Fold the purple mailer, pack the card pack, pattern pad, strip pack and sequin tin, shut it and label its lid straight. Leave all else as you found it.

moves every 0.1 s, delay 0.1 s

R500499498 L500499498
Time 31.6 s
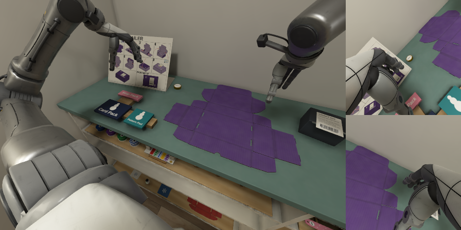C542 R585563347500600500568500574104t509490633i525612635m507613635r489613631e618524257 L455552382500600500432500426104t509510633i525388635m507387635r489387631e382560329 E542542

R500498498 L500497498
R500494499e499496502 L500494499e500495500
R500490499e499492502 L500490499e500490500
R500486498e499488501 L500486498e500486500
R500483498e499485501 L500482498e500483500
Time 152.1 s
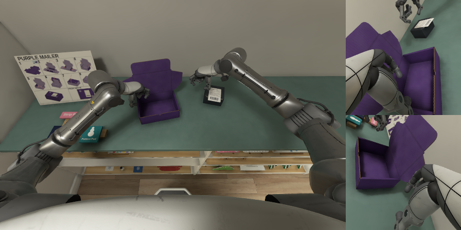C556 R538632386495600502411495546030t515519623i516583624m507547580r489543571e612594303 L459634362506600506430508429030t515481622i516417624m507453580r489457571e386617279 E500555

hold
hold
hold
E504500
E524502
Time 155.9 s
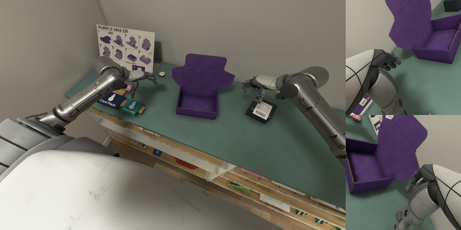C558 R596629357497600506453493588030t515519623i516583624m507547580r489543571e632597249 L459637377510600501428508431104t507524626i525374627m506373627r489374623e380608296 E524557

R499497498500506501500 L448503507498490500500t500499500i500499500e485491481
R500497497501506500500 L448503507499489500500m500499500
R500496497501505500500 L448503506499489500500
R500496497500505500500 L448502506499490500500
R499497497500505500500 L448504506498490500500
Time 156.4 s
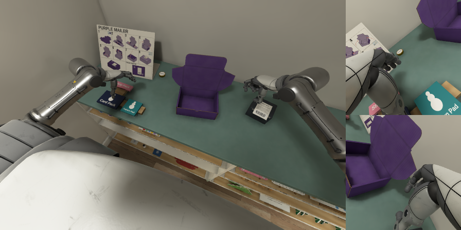C558 R595627356497600507462492592030t515519623i516583624m507547580r489543571e631599247 L430640381511599500444506417104t507524626i525374627m506374627r489374623e371602284 E524557

R499497497501505500500 L449506507498489500500
R500497497501505500500 L455513506499490501500
R500497497500505500500 L465522504499492501500
R500497497500505500500 L477530501
R500497497501505500500 L489534500
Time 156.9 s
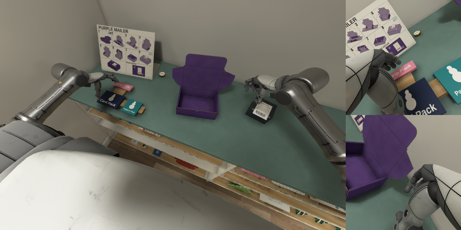C558 R595626355498600508472492596030t515519623i516583624m507547580r489543571e631600247 L406648385511599498459503409104t507524626i525374627m506374627r489374623e367600279 E524557

R500497497501504500500 L497527499501499501500
L500512499
hold
L501499498500500500500
hold
hold
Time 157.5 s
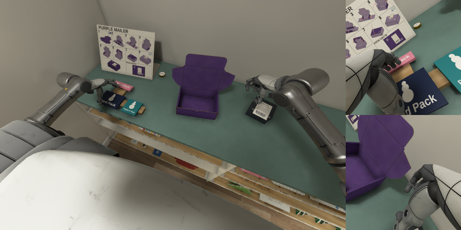C558 R595625355498600509476491597030t515519623i516583624m507547580r489543571e630602246 L404658385511599499459504409104t507524626i525374627m506374627r489374623e370604277 E524557

L500498499
hold
L501497500
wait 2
R501500499
hold
L500501499t500499500i500504502m500502501r500501501
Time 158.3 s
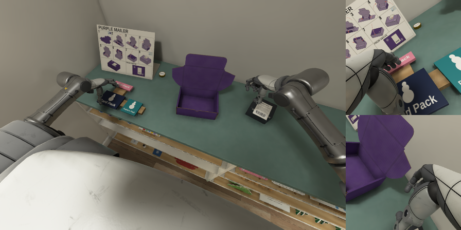C558 R595625355498600509476491597030t515519623i516583624m507547580r489543571e630602246 L404657386511599499459504409104t507524626i525374627m506374627r489374623e370604278 E524557

R501499498 L500513501t501495501i500507504m500505503r500504503
L500525503t501495502i500507504r500504503e511514505
L500524502t501495502i500505503m500505503r500505503e511514504
L500516500t500496503i500505503m500504503r500505503
L501506499t500497502i500505503m500504503r500505503
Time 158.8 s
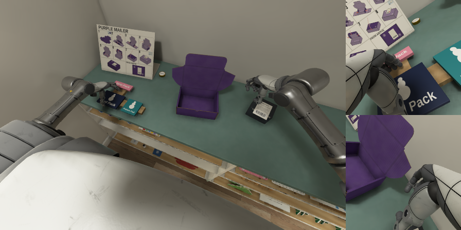C558 R595625355498600509476491597030t515519623i516583624m507547580r489543571e630602246 L404666387511599499459503409104t508519628i525381631m506379630r489378626e373608279 E524557

Lt500497502i500505503m500504503r500504503
L500497498t500503498i500505503m500505503r500504503
L500497498t500500499i500505501m500506502r500505502
Lt500497502i500504501m500507502r500506501
L500498499i500504501m500506501r500506501
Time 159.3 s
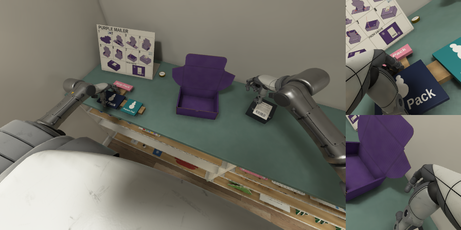C558 R595625355498600509476491597030t515519623i516583624m507547580r489543571e630602246 L404667387511599499459504409104t508517629i525389635m506385635r489385631e373609279 E524557

Lt501495502i500506500r500505500
Lt501496502m500505500r500505500
Lt500498501i500498500m500505500r500505500
Lm500505500r500505500
Lm500505500r500501500
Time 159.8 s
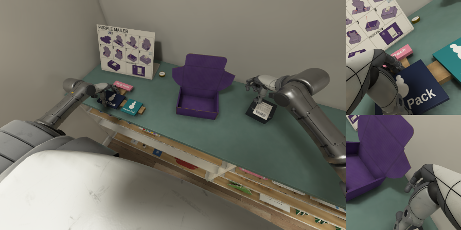C558 R595625355498600509476491597030t515519623i516583624m507547580r489543571e630602246 L404667387511599499459504409104t508514632i525393635m506392635r489394631e373608279 E524557

L501499499m500505500
Lt500495501m500501500r500501500
Lt500489503i500504501m500502500r500502501
Lt500482504i500508501m500504500r500503501
Lt500479505i500509502m500506501r500504501
Lt500481504m500507501
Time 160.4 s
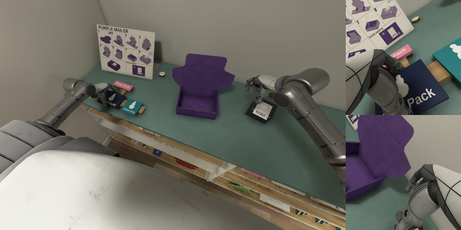C558 R595625355498600509476491597030t515519623i516583624m507547580r489543571e630602246 L404667387511599499459504409101t509511633i525394636m506394635r489394631e373608279 E524557

L501500499t500479504i500509501m500509500
Lt500479504
Lt500479504m500508500
Lt500479504
Lt500479504
L501495499t500479504
L501486499t500479504
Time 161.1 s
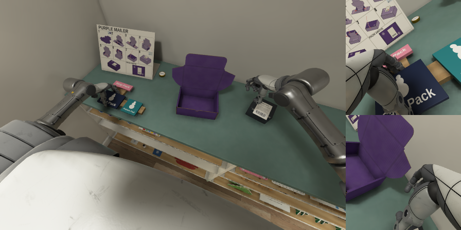C558 R595625355498600509476491597030t515519623i516583624m507547580r489543571e630602246 L404667387511599499460503409100t509511633i525395636m506395635r489394631e373608279 E524557

L501473499t499480504
L501461498t499480504
L507458497t499480504
L518460497t499480504
L531471496500498500500t499480504
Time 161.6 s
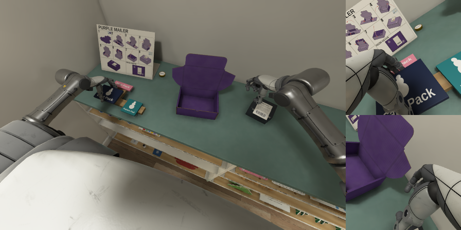C558 R595625355498600509476491597030t515519623i516583624m507547580r489543571e630601246 L406652387511599499460504409100t509511633i525394636m506395635r489394632e369602279 E524557

L544485495500497500500t499480504
L551494494500498500500t499480504
L552497493500498500500t499480504e522524511
L552498492500497499500t499480504
L553499493500497499500t499480504
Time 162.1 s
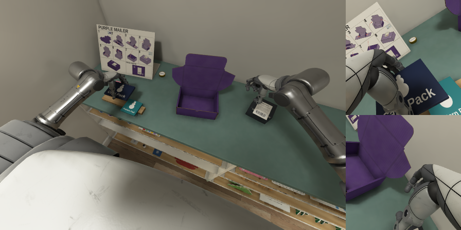C558 R595625355498600509476491597030t515519623i516583624m507547580r489543571e630601246 L428644384510599499464503407100t509511633i525394636m506395635r489394632e375609283 E524557

L553499493500498500500t499480504
L553498493500498500500t499480504
L552498493500498499500t499480504
L552498493500498499500t499480504i499509502
L552499493500497500500t499480504
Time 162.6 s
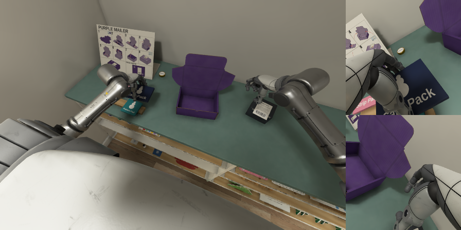C558 R595625355498600509476491597030t515519623i516583624m507547580r489543571e630602246 L457644380511599500469503405100t509511633i525394636m506395635r489394632e390621290 E524557

L552499493500497500500t499480504
L552498493500498500500t499480503i499509501
L551498493500498500500t498480503
L551499493500497500500t498480503
L552499493500497500500t498481504
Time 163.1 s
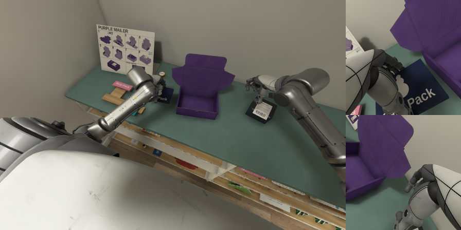C558 R595625355498600509476491597030t515519623i516583624m507547580r489543571e630602246 L486644377511599500474503404100t509511633i524395636m506395635r489394632e412630299 E524557

L552498493501498500500t498481504
L551498493501498500500t498480504
L550499494500497499500t498480504
L549500496500497499500t498480504
L547502498t498480504
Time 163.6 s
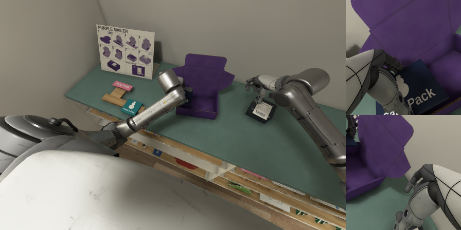C558 R595625355498600509476491597030t515519623i516583624m507547580r489543571e629602246 L514644374511599501479504402100t509511633i524395636m506395635r489395632e437634304 E524557

L542503500t498480504
L537505502t498480504e529494510
L534509503t498480504e523492511
L525517502t497481503e510492512
L511527501t497481503e498496506
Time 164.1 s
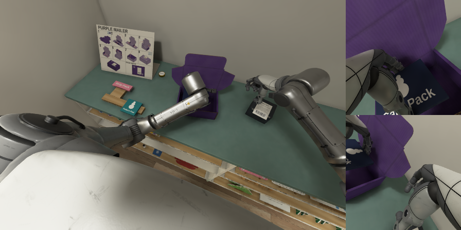C558 R595625354498600509476491597030t515519623i516583624m507547580r489543571e629602246 L537647374511599501481504402100t509511633i524395636m506395635r489395632e455632309 E524557

L500534500t497481503e494502497
L497537499t497481504r501503500e495505492
L497532499t497481504e497505493
L497523499t497480504
L498516500t497480504r500503500
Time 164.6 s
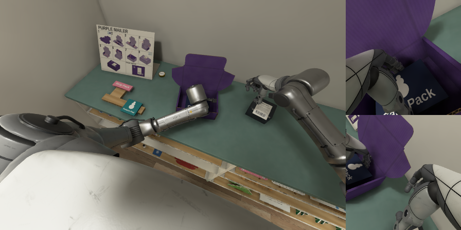C558 R595625354498600509476491597030t515519623i516583624m507547580r489543571e629602246 L541665375511599502480504402100t509511633i524395636m506395635r489395631e453633307 E524557

L498511500t497481504
L498507499t497481504
Lt497481503i500508501r500504500
L499500499t497480504
Lt497481504
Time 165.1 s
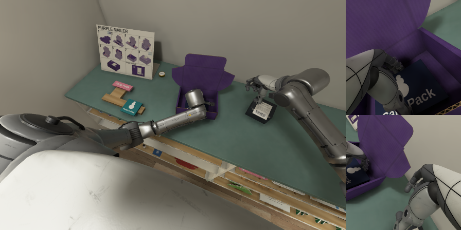C558 R595625354498600509476491597030t515519623i516583624m507547580r489543571e629602246 L541671375511599501481504402100t509511633i525395636m506395635r489395631e453634306 E524557

Lt497481504
L499500499t498490502i500504501m500504500r500502500
Lt500499500i500499500m500499500r500499500
Lt500500499
Li500499500m500499500r500499500
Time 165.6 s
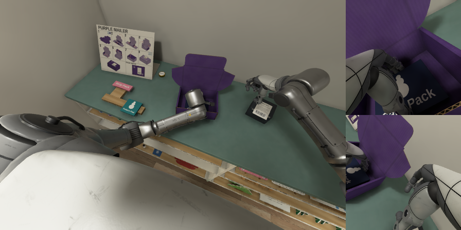C558 R595625355498600509476491597030t515519623i516583624m507547580r489543571e629602246 L541671375511599501481503402102t508512632i525394636m506394635r489394631e453634306 E524557

Lt500501500m500499500r500499500
Lt500501500i500499500r500498500
Lt500503498i500497500m500497500r500496500
Lt500503498m500497500r500497500
Lt500502499i500497499m500496500r500497500
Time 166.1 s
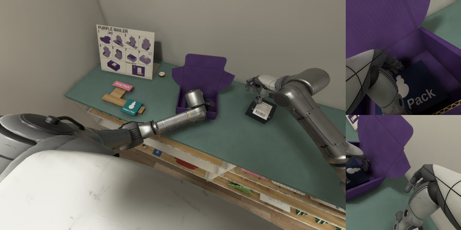C558 R595625355498600509476491597030t515519623i516583624m507547580r489543571e629602246 L541671375511599502481504402104t508514631i525391636m506392635r489391631e453634306 E524557

Lt500499500i500496498m500494499r500495500
L499494499t500497501r500495499
L499486499t500497501
L499474499t500497502
L499463500500499501500
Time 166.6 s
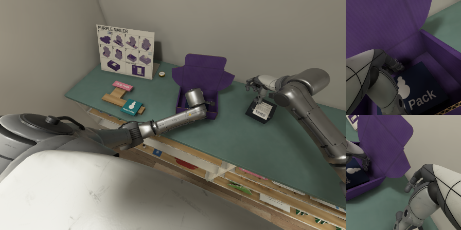C558 R595625354498600509476491597030t515519623i516583624m507547580r489543571e629602246 L541668375512599502480504402104t508514631i525391636m506385634r489385630e453634306 E524557

L499457500e506491516
L500456499e506489517
L499466499
L499483500
hold
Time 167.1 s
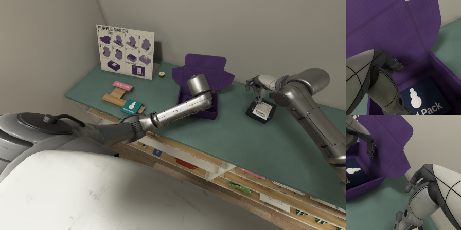C558 R595625354498600509476491597030t515519623i516583624m507547580r489543571e629602246 L541648374511599502481504402104t508512632i525390636m506385634r489385630e455630312 E524557

hold
L499499499
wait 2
L498499499
L497499499
hold
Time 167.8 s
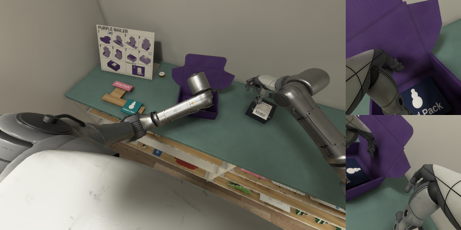C558 R595625354498600509476491597030t515519623i516583624m507547580r489543571e629602246 L540647374511599502481504402104t508512632i525390636m506385634r489385630e455630312 E524557

hold
L499499500
L498498498t500501499i500494497r500499500
L494490487t499505497i500488495m500496497r500495498
L487483477500501500500t499508495i500487494m500492495r500492495
L472486481500502500500t499508496i500489494r500493495
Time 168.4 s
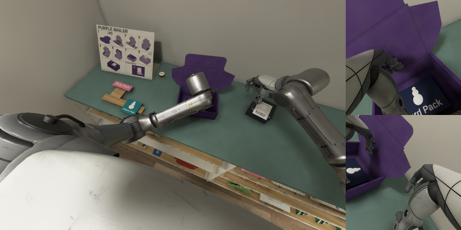C558 R595625354498600509476491597030t515519623i516583624m507547580r489543571e629602245 L538644371511599502481504402104t508515630i524386634m506383632r489381629e454630311 E524557

L456493491499503500500i500495496m500495497
L449498497499503500500i500496496m500498499e456502495
L447500500499503500500i501496496
L447501501499504501500i501497498
L448501501499504501500
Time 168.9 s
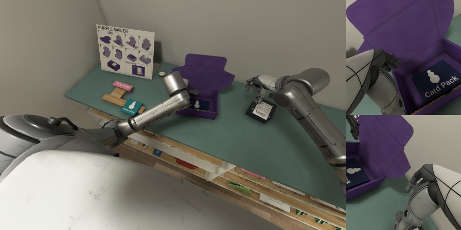C558 R595625355498600509476491597030t515519623i516583624m507547580r489543571e630602246 L514642368511599501476503403104t507521627i525377628m507376629r489376625e435633307 E524557

L449500500499503501500
L449500500499503501500
R499499499 L449500500500503500500
L449500500500503500500e454485485
L449500500499503501500
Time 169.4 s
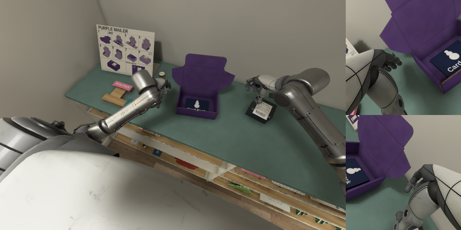C558 R595625355498600509476491597030t515519623i516583624m507547580r489543571e630602246 L486642369510599499469502405104t507521627i525377628m507376629r489376625e410629299 E524557

L449500501499503501500
L449500500500503501500
L449500500500503501500
L449502500499503500500
L450505500499503500500
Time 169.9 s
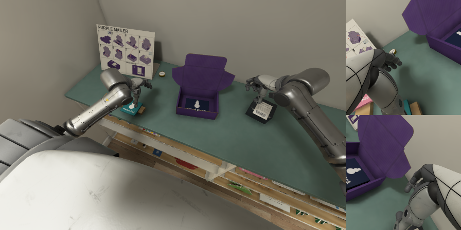C558 R595625355498600509476491597030t515519623i516583624m507547580r489543571e630602246 L458643370509600497463501407104t507521627i525377628m507376629r489376625e386618288 E524557

L458514500500503501500
L468523500
L480530499
L491531499500500500500
L498519499
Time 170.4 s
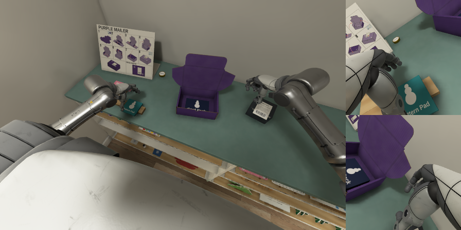C558 R595625355498600509476491597030t515519623i516583624m507547580r489543571e630602246 L440654370508600496460500408104t507521627i525377628m507376629r489376625e375611277 E524557

L500506498
hold
hold
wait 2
L501499499
L502499499
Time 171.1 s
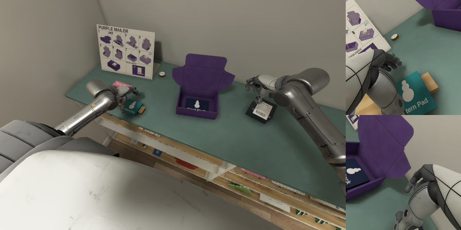C558 R595625355498600509476491597030t515519623i516583624m507547580r489543571e630602246 L440658370508600496460500409104t507521627i525377628m507376629r489376625e376613276 E524557

hold
hold
L500498499
hold
L500506500t500498500i500504502m500504502r500503502
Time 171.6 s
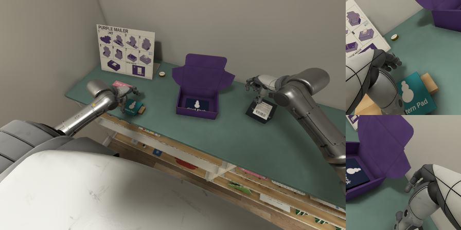C558 R595625355498600509476491597030t515519623i516583624m507547580r489543571e630602246 L440658370508600496460500408104t507521627i525377628m507376629r489376625e376613276 E524557

L499521502t500497501i500505503m500505503r500504503
L499526503t500497502m500505503r500504503
L499520501t500495503i500504503m500504503r500504503
L500511499t500498501i500504503m500505503r500505503
Lt500502499i500505503m500505503r500505503
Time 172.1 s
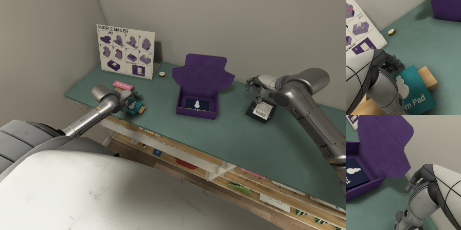C558 R595625355498600509476491597030t515519623i516583624m507547580r489543571e630601246 L440668371508600496460500409104t508517630i525382632m506382633r489381629e379616275 E524557

L500498499t500501499i500507503m500505502r499506502
Lt500497502i500507502m500505501r499506501
L500498499t501494503i500505501m500505500r500505500
L500498499t501495503i500504500m500505500r500505500
Lt501495502i500504499m500505500r500506500
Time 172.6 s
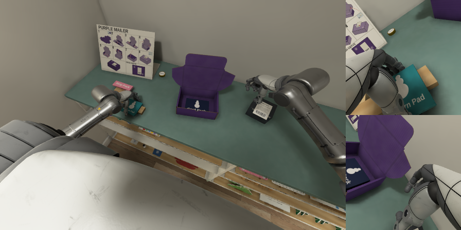C558 R595625355498600509476491597030t515519623i516583624m507547580r489543571e630602246 L440668372508600496460500409104t508514631i525392636m506391635r489390631e379617275 E524557

Lt501495502i500504500m500505500r500506500
Lt501495502i500504500m500505500r500506500
Lt500501500i500501500m500505500r500506500
Lt501493502i500501500m500501500r500501501
Lt501485503i500504501m500501500r500502501
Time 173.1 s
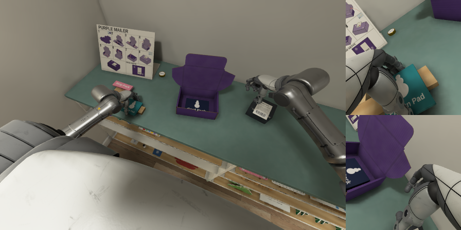C558 R595625355498600509476491597030t515519623i516583624m507547580r489543571e630601246 L440668372508600496460500409100t508513632i525397635m506397635r489398631e379617275 E524557

Lt501477504i499509501m500503500
Lt501478503i499511501m500506500
Lt500480503
L501493499t500481503
L501483499t500481503
L500471499t500481503
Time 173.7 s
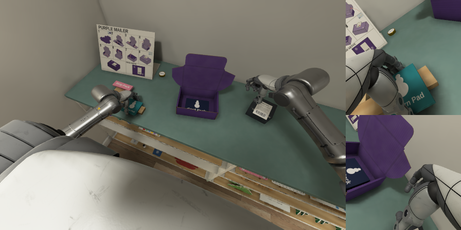C558 R595625355498600509476491597030t515519623i516583624m507547580r489543571e630601246 L440667371508600496460500408096t509508633i525396635m506396635r488396631e379616275 E524557

L500461499t500480503
L508458499t500480503
L520461499500499500500t499480503
L534471500500498500500t499481503
L547485500500497500500t499481503
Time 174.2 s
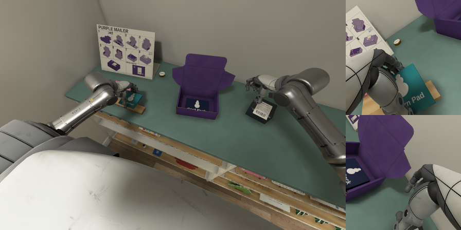C558 R595625355498600509476491597030t515519623i516583624m507547580r489543571e630602246 L444648372508600497460500408096t509508633i525396635m506396635r488396631e376611281 E524557

L553495500500496500500t499481503
L555498500500496500500t499480503
L555499500500496500500t499480503
L554499500500496500500t499480503
L554499500500496500500t499481503
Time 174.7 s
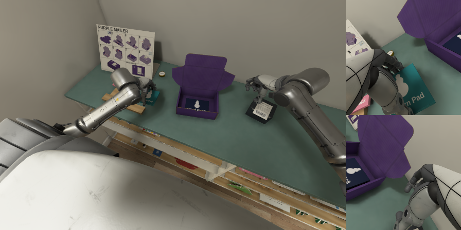C558 R595625355498600509476491597030t515519623i516583624m507547580r489543571e630601246 L471644372508600497467500405096t509508633i525397635m506396635r488396631e395622295 E524557

L554499500500496500500t499481503
L554499500500496499500t499481503
L554499500501496499500t499481503
L553499500501496500500t499481503
L553499500500496500500t498481503
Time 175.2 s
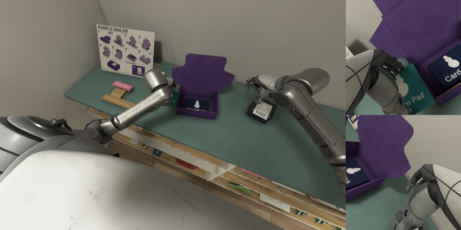C558 R595625355498600509476491597030t515519623i516583624m507547580r489543571e630601246 L501644372509600498475500403096t509508633i525397635m506396635r488396631e422630305 E524557

L551500501500497500500t498481503
L547501502500498500500t498481503
L544503503t498481503
L541504503t498481503
L533510503501500499500t498481503e526495506
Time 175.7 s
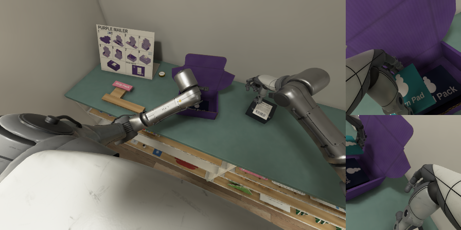C558 R595625354498600509476491597030t515519623i516583624m507547580r489543571e629601246 L529646373508600498480499402096t509509633i525397635m506396635r488396631e448631312 E524557

L523520502t498481503e515498501
L512529501t498481503e507502495
L504534500t498481503e500505492
L498533500t498481503e497505492
L497527499t498481503e497504493
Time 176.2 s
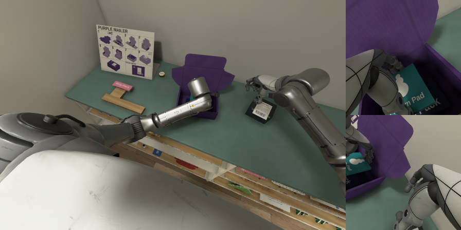C558 R595625354498600509476491597030t515519623i516583624m507547580r489543571e629602246 L541660375508600498480500402096t509509633i525397635m506396635r488396631e455631310 E524557

L497518499t497481503e499503496
L498513499t497481503e500502498
L499508499t497481503
Lt497481503
Lt497481503
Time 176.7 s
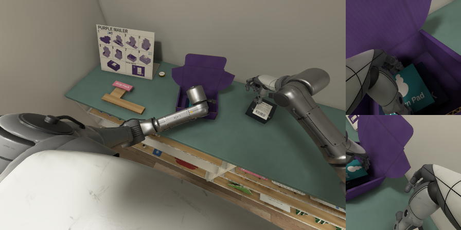C558 R595625354498600509476491597030t515519623i516583624m507547580r489543571e629602246 L541668375509600498480500402096t509509633i525397635m506396635r488396631e454632308 E524557

Lt497481503
Lt497481503
Lt497481502i500511501
Lt497481502
L498499500t497481502
L497499500t497481503
Lt497481503
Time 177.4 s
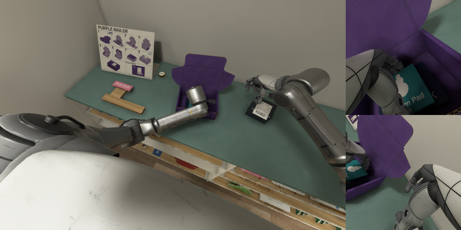C558 R595625354498600509476491597030t515519623i516583624m507547580r489543571e629602246 L540669375509600498480500402096t509508633i525397635m506396635r489396631e454633308 E524557

Lt497481503
Lt497481503r501503500
Lt497486502i500508501m500504500r500502500
Lt499495501i500503500m500501500r500501500
Lt500501500i500499500m500499500r499500500
Lr500499500
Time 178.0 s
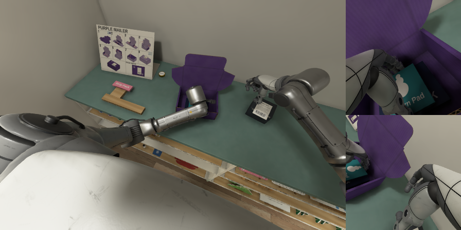C558 R595625354498600509476491597030t515519623i516583624m507547580r489543571e629602246 L540669375509600498480500402097t509509633i526397635m507396635r489396631e454633308 E524557

Li500499500m500499500r500498500
Lt500499500i500499500m500499500
Lt500502499i500497500m500497500r500497500
Lt499505498i499496501m500493500r500493500
Lt500503499i499494500r500493500
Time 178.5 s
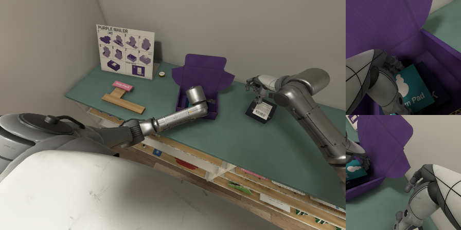C558 R595625354498600509476491597030t515519623i516583624m507547580r489543571e629602246 L540669375509600498480500402101t509511633i526394635m507394635r489394631e454633308 E524557

Lt500499500
L499498499t500497501
L499492499t500497501
L499485499t500498501
L499474499
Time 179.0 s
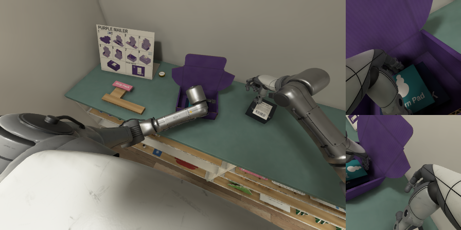C558 R595625354498600509476491597030t515519623i516583624m507547580r489543571e629602246 L540667375509600498480500402104t509512632i525388635m507388635r489387631e454632308 E524557

L499464499
L499460500
L499462500e507490515
L499477499e505492511
L499492499
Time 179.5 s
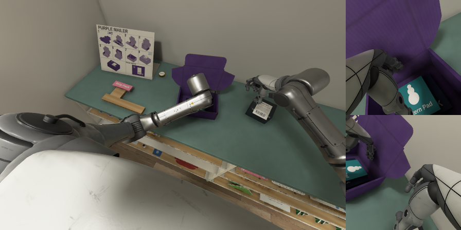C558 R595625354498600509476491597030t515519623i516583624m507547580r489543571e629602246 L540649375509600499481500402104t509510633i525388635m507388635r489387631e456629313 E524557

hold
hold
L500499500e495493511
Le484482526
Le477473536
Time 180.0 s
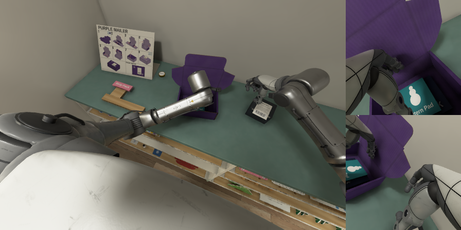C558 R595625355498600509476491597030t515519623i516583624m507547580r489543571e629602246 L540648375509600499481500402104t509510633i525388635m507388635r489387631e455628315 E524557

Le477468539
L498499499e481465538
Le484461536
Le488458534
Le493458530
